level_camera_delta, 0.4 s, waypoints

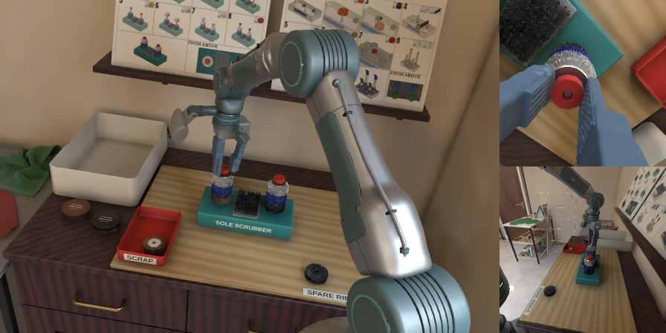R -6 683 1043, -5 100 -1, -92 -5 -38, 27. Camera 855, 6 54 84, 99 -11 0

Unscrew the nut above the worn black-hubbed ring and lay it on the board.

R509500493500397499473
